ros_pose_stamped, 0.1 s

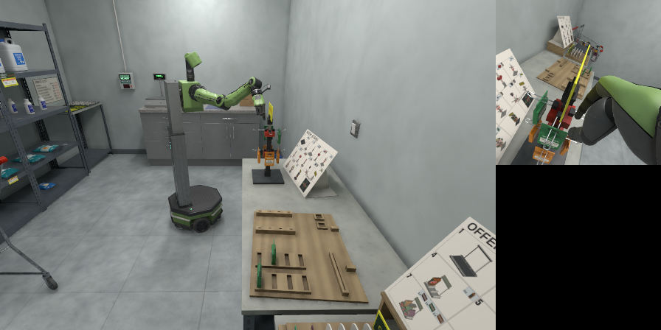R 313 -834 1222, 17 -16 -97, -41 -91 8, 8, tips 15 30 125, 16 63 125, 7 44 74, -10 40 66. Base. Camera -344 -2148 1579, 35 84 -42, 92 -39 1
pose: {position: {x: 0.3127, y: -0.8343, z: 1.2218}, orientation: {x: 0.972, y: -0.205, z: 0.101, w: 0.061}}
gripper: {position: 0.0078}
thumb: {thumb_x: 0.0151, thumb_y: 0.0303, thumb_z: 0.1246}
index: {index_x: 0.0156, index_y: 0.0628, index_z: 0.1254}
middle: {middle_x: 0.0065, middle_y: 0.0436, middle_z: 0.0741}
ring: {ring_x: -0.0099, ring_y: 0.0400, ring_z: 0.0660}
base: {forward: 0.0000, left: 0.0000, turn_left: 0.000}

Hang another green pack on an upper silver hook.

pose: {position: {x: 0.3098, y: -0.8318, z: 1.2355}, orientation: {x: 0.971, y: -0.200, z: 0.109, w: 0.066}}
gripper: {position: 0.0082}
thumb: {thumb_x: 0.0151, thumb_y: 0.0299, thumb_z: 0.1245}
index: {index_x: 0.0154, index_y: 0.0632, index_z: 0.1252}
middle: {middle_x: 0.0065, middle_y: 0.0437, middle_z: 0.0739}
ring: {ring_x: -0.0099, ring_y: 0.0400, ring_z: 0.0655}
